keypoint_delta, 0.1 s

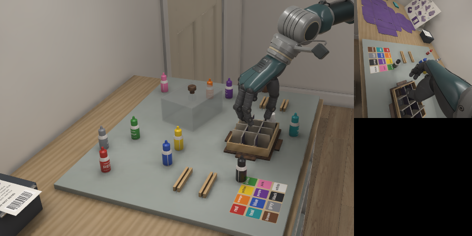R 166 469 839, 1 100 -1, -93 0 -37, 33, tips 15 23 124, 24 71 126, 6 71 125, -10 41 65, -22 39 60. Base. Camera 596, -2 48 87, 100 5 0

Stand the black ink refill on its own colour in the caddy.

R477503455496500499505500501t500500500i500500500m500500500r500499500l500500500 B500500500
